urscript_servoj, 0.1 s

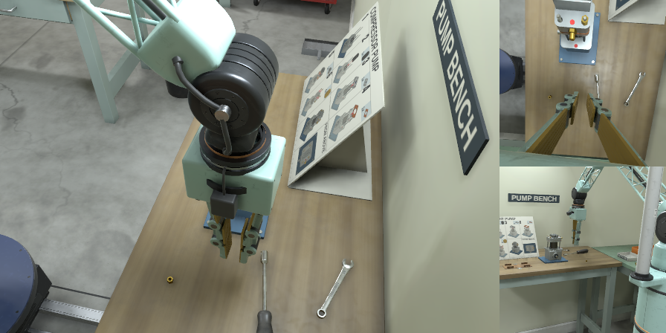R joints 1 53 82 1 46 92, 940 -13 119, -1 1 -100, 100 -6 -1, 22. Torso joints 164. Base. Camera 1027 -374 725, -12 67 -74, 98 20 2
servoj([0.0180, 0.9178, 1.4229, 0.0160, 0.8075, 1.6008])
rq_move(223)
set_torso([0.164])
set_base([0.000, 0.000, 0.0000])

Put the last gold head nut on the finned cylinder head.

servoj([0.0260, 0.9634, 1.4396, 0.0019, 0.7376, 1.5964])
set_base([0.000, 0.000, 0.0001])
